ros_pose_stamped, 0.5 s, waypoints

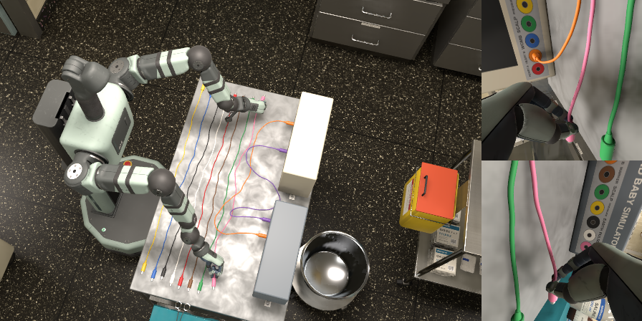R 577 -370 33, 13 -72 -68, 98 22 -4, 0, tips 13 32 105, 13 48 106, 6 37 59, -9 34 53. L 576 386 40, 8 70 -71, -99 12 0, 0, tips 12 -30 105, 14 -45 106, 6 -37 59, -8 -34 53. Base. Camera 715 -696 2026, -7 38 -92, 97 25 2
right_pose: {position: {x: 0.5772, y: -0.3698, z: 0.0328}, orientation: {x: 0.568, y: 0.721, z: -0.264, w: 0.297}}
right_gripper: {position: 0.0000}
right_thumb: {thumb_x: 0.0127, thumb_y: 0.0322, thumb_z: 0.1047}
right_index: {index_x: 0.0133, index_y: 0.0483, index_z: 0.1061}
right_middle: {middle_x: 0.0055, middle_y: 0.0365, middle_z: 0.0588}
right_ring: {ring_x: -0.0085, ring_y: 0.0340, ring_z: 0.0529}
left_pose: {position: {x: 0.5760, y: 0.3865, z: 0.0396}, orientation: {x: -0.612, y: 0.692, z: 0.255, w: 0.285}}
left_gripper: {position: 0.0000}
left_thumb: {thumb_x: 0.0122, thumb_y: -0.0296, thumb_z: 0.1053}
left_index: {index_x: 0.0139, index_y: -0.0451, index_z: 0.1059}
left_middle: {middle_x: 0.0056, middle_y: -0.0367, middle_z: 0.0590}
left_ring: {ring_x: -0.0084, ring_y: -0.0337, ring_z: 0.0525}
base: {forward: 0.0000, left: 0.0000, turn_left: 0.000}

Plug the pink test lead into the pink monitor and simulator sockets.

right_pose: {position: {x: 0.5908, y: -0.3715, z: 0.0723}, orientation: {x: 0.352, y: 0.825, z: -0.281, w: 0.342}}
right_gripper: {position: 0.0004}
right_thumb: {thumb_x: 0.0133, thumb_y: 0.0369, thumb_z: 0.1032}
right_index: {index_x: 0.0141, index_y: 0.0432, index_z: 0.1046}
right_middle: {middle_x: 0.0055, middle_y: 0.0365, middle_z: 0.0587}
right_ring: {ring_x: -0.0085, ring_y: 0.0340, ring_z: 0.0519}
left_pose: {position: {x: 0.5924, y: 0.2969, z: 0.0784}, orientation: {x: -0.416, y: 0.825, z: 0.176, w: 0.340}}
left_gripper: {position: 0.0001}
left_thumb: {thumb_x: 0.0131, thumb_y: -0.0360, thumb_z: 0.1035}
left_index: {index_x: 0.0140, index_y: -0.0426, index_z: 0.1049}
left_middle: {middle_x: 0.0056, middle_y: -0.0366, middle_z: 0.0594}
left_ring: {ring_x: -0.0084, ring_y: -0.0337, ring_z: 0.0532}
base: {forward: 0.0010, left: 0.0000, turn_left: -0.001}
